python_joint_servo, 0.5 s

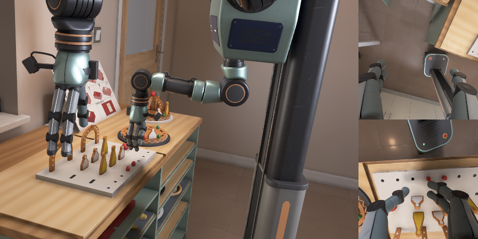R joints -16 4 112 4 -96 -72, 329 -252 100, 0 0 -100, 28 96 0, 36, tips 0 -27 146, 12 27 147, -12 26 147. L joints -33 137 127 -73 37 -47, 387 345 343, 0 0 -100, 0 -100 0, 126, tips 0 75 145, 12 -74 147, -12 -74 147. Torso joints 896. Base. Camera 207 964 573, -2 -96 -29, -100 -1 10
right.servo_j([-0.280, 0.072, 1.962, 0.075, -1.679, -1.254])
right.gripper.move(0.036)
right.move_thumb(0.000, -0.027, 0.146)
right.move_index(0.012, 0.027, 0.147)
right.move_middle(-0.012, 0.026, 0.147)
left.servo_j([-0.572, 2.392, 2.210, -1.280, 0.641, -0.824])
left.gripper.move(0.126)
left.move_thumb(0.000, 0.075, 0.145)
left.move_index(0.012, -0.074, 0.147)
left.move_middle(-0.012, -0.074, 0.147)
torso.move(0.896)
base.move(0.000, 0.000, 0.000)

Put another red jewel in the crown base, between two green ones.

right.servo_j([-0.262, -0.049, 1.849, -0.045, -1.587, -1.296])
right.gripper.move(0.037)
left.servo_j([-0.571, 2.389, 2.209, -1.281, 0.643, -0.826])
